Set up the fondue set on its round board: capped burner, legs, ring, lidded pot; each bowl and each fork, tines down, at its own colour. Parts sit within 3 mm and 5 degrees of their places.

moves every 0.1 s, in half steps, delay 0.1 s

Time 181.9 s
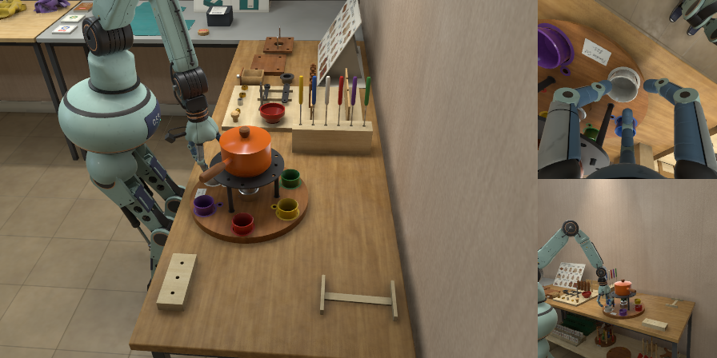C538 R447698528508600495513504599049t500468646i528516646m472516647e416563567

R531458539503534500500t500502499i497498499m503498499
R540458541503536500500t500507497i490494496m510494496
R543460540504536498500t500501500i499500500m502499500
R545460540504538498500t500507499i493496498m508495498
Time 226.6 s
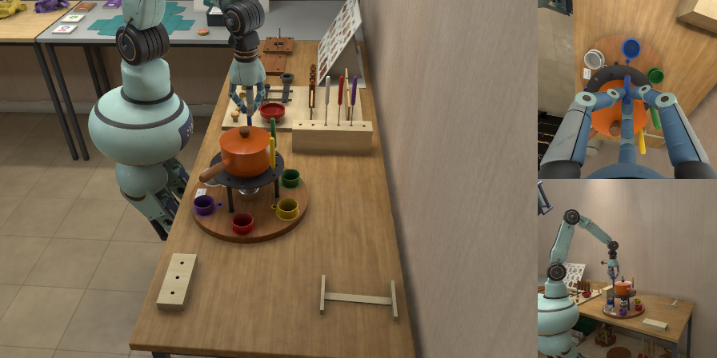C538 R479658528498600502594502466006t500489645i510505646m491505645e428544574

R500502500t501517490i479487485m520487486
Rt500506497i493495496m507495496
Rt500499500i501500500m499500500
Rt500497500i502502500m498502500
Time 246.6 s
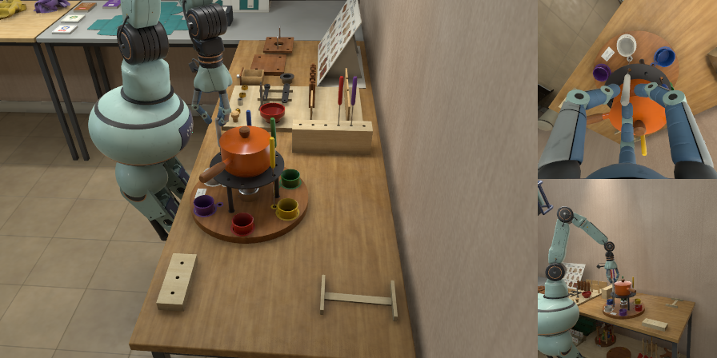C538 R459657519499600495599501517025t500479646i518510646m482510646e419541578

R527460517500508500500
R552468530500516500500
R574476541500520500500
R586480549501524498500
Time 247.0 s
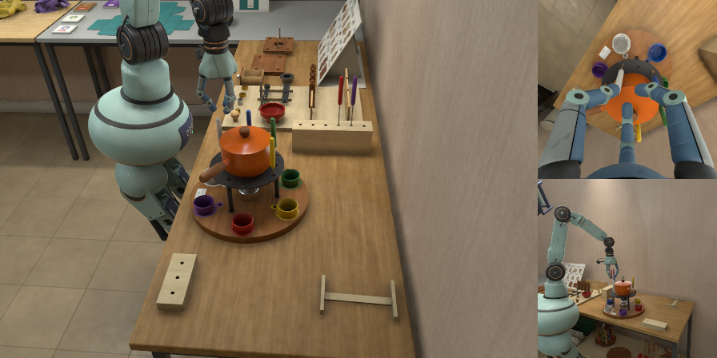C538 R464649522499600495599501511026t500479646i518510646m481510646e417540582

R592486551501526498500
R590492550503524500500
R593498549503524500500
R594502547501524498500
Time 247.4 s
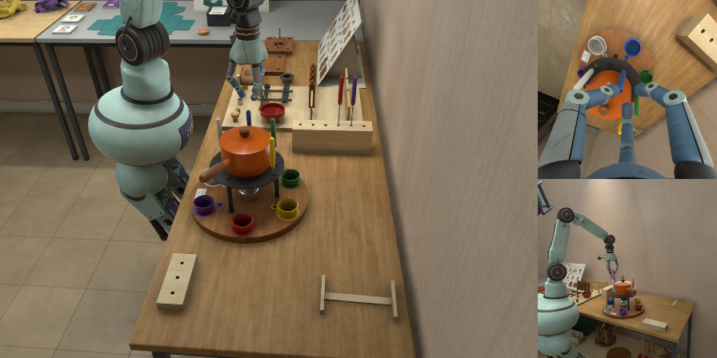C538 R483646533498600495600502493026t500479646i518510646m481511646e423541581

R594504547501526498500
R592506546501526498500
R591508548501524498500
R592508546501524498500
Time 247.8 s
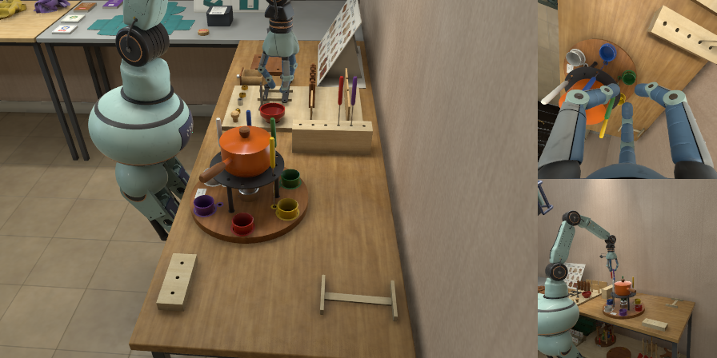C538 R503646543497600496597502474026t500479646i518510646m481511646e435545579

R592506546501524498500
R592506546500524500500
R591504545498524499500
R591500548500524497500t500499500i501501500
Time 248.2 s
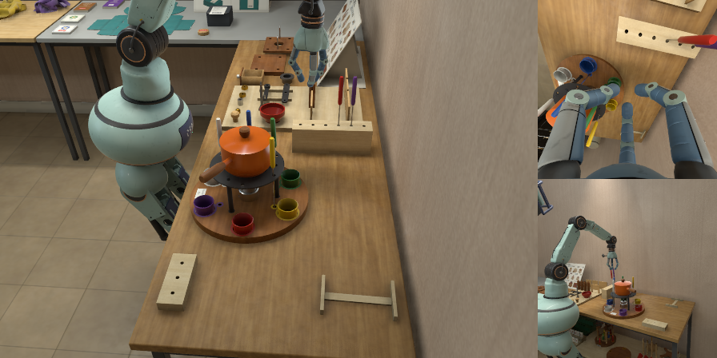C538 R524648553496600496590502457026t500479646i518510646m481511646e449553578

R591498548501526498500
R589498547501524498500
R586498544501522498500
R577498543498522499500
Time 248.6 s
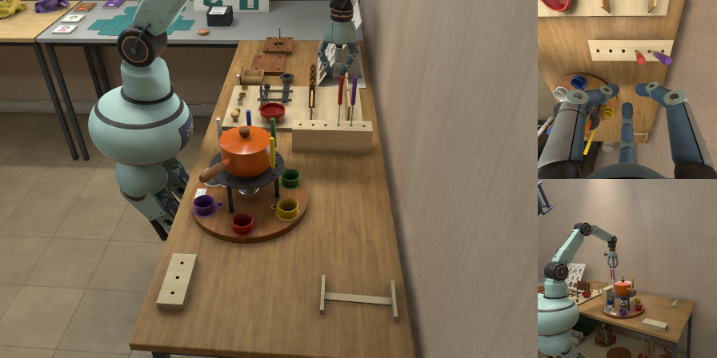C538 R546647565495600496579501439028t500478646i519511646m481511646e467567581

R560500533498518499500
R541502522501512498500
R520502510
hold
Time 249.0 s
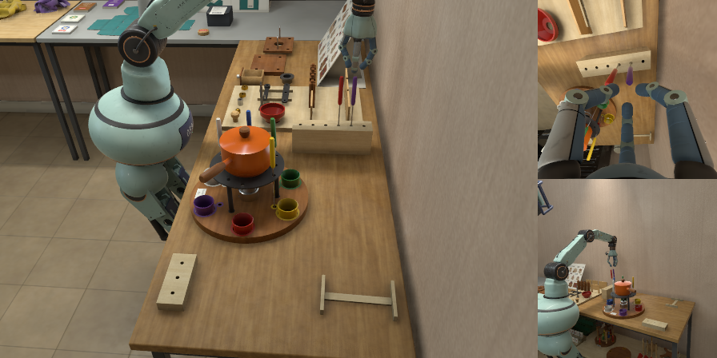C538 R557647571495600496572501430028t500478646i519511646m481511646e474575583

R500500500
hold
R500502500498500499500
R497512500494500498500
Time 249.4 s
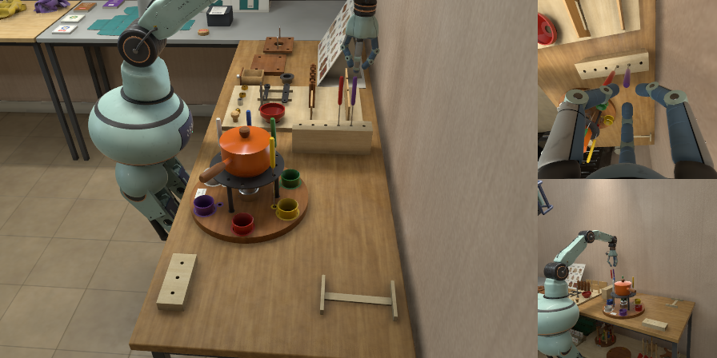C538 R558647572496600497571501430028t500478646i519511646m481511646e475576583

R495524504492500497500
R496536502493500495500
R497542500495500497500
R498538499
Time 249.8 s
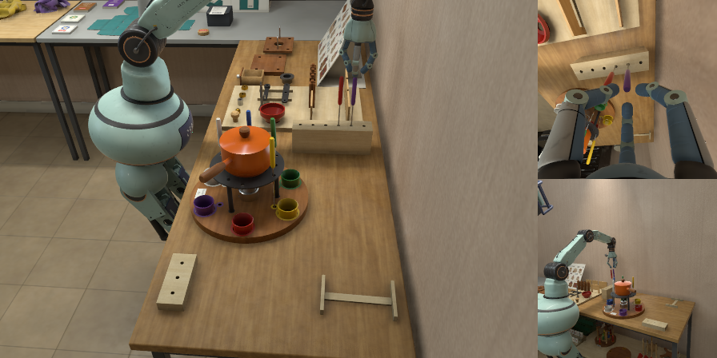C538 R557652572498600493571496430028t500478646i519511646m481511646e474574584

R500528500
R500514500
hold
hold
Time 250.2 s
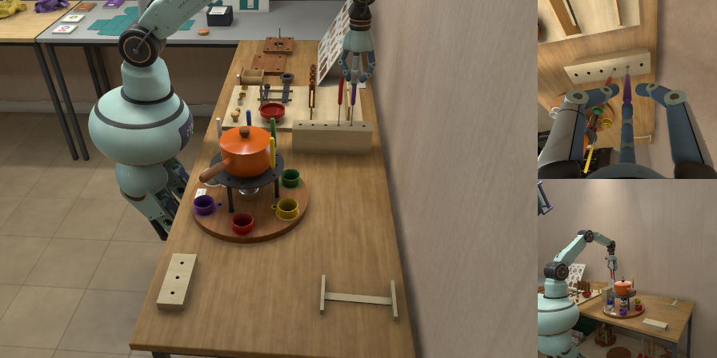C538 R557658572498600491571495430028t500478646i519511646m481511646e474575584

Rt500505500i496498500m504498500
hold
Rt500505500i496498500m504498500
Rt500505500i496497500m504498500
Rt500505500i496497500m504498500
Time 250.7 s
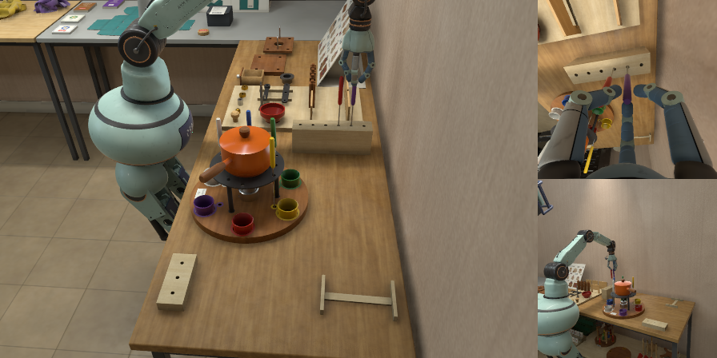C538 R557658572498600491571495430019t500483646i516509646m485509647e474575584

Rt500505500i496497500m504497500
Rt500505500i496498500m504497500
Rt500501500i495498500m501500500
Rt500505497i493496496m507496496
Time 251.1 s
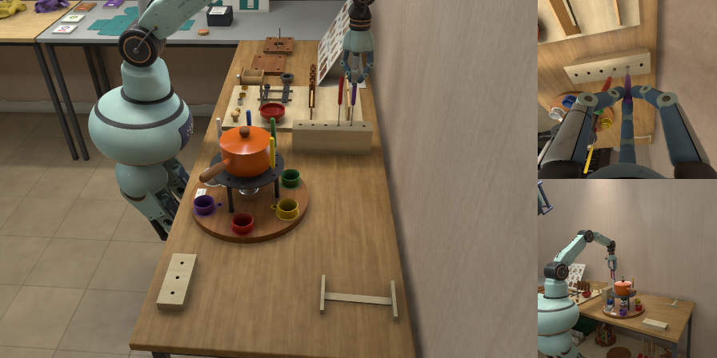C538 R557658572498600491571495430010t500488647i512507647m488507647e474575584

Rt500514492i483490488m518489488
Rt500521487i475485480m526485480
Rt500516491i480489486m521488485
hold
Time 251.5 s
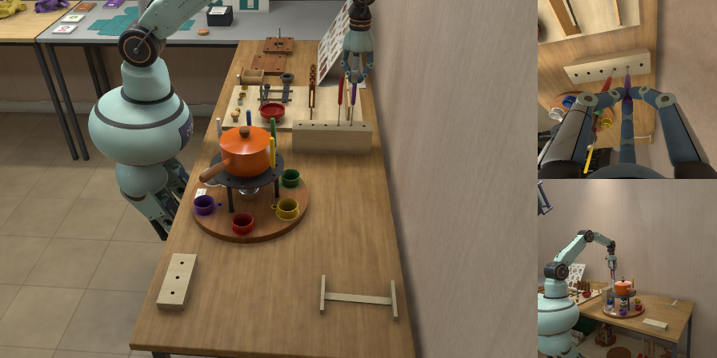C538 R557658572498600491571495430006t500489646i510505646m490506646e474575584

Rm520488486
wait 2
R500478500
R500454500
R500434503
R499422504
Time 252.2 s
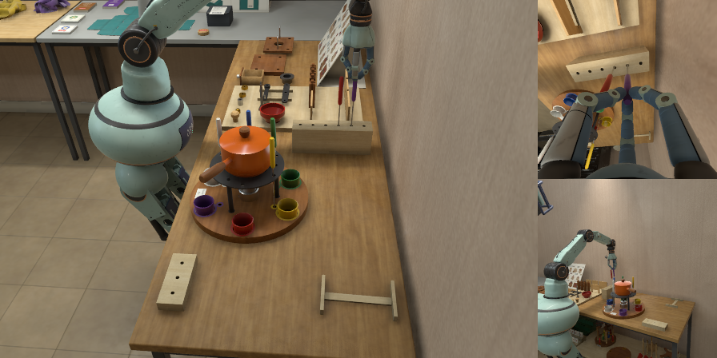C538 R557652572498600491571495430007t500489646i510506646m490506646e473573584

R499416504
R499416502
R496418499500496500500t500517490i479488485m522487485
R489422492500492500500t500518489i478487483m523486483
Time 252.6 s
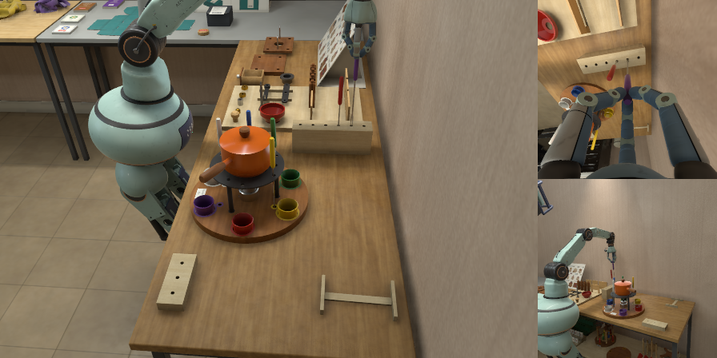C538 R557636572499600491571495430007t500489646i510506646m490506646e472572585

R465438473500480503500t500519488i476486482m524485482
R445452453500470503500
R432458444502464501500
R429464442502464504500t500521487i474485480m527484479
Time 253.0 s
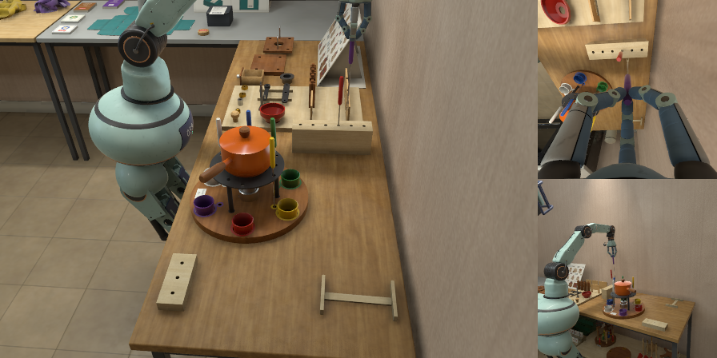C538 R549621565499600492582496443006t500490646i510505646m490506646e461561582

R427466440502462504500t500522486i473485478m528483477
R426468442502462504500
R425468444500464503500m528483478
R425470444500464503500
